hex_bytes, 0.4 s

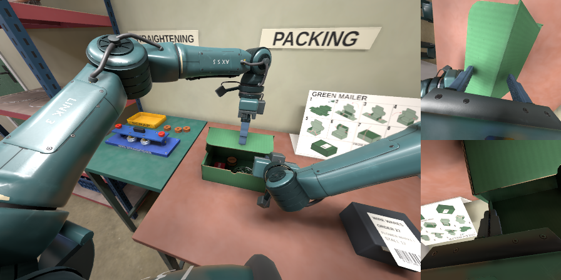R 197 332 347, 23 44 87, -97 -1 26, 2. L 108 254 381, -4 99 -14, 25 15 96, 75. Base. Camera 454, 0 58 81, 100 0 0

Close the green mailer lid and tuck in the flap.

800800800800800800FFA7F98B38E7800800800526800800800
